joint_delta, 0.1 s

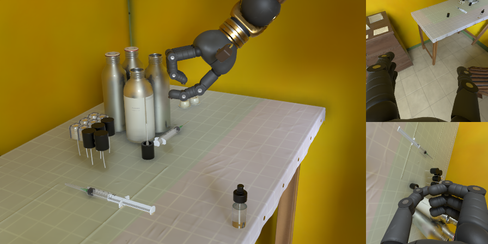R joints -47 74 72 16 17 71, 382 -723 167, 73 -5 -68, 66 -20 73, 0, tips 0 0 145, 23 11 109, 0 12 108, -23 11 109. L joints 34 29 58 79 -89 -2, 663 336 293, 28 -77 -58, -96 -26 -12, 126, tips 0 76 145, 23 -74 147, 0 -74 147, -23 -74 147. Torso joints 906. Camera 605 60 455, -27 -88 -40, -96 30 -1

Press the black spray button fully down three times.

R508508570544388374500t500499500i500499500m500500500r500499500
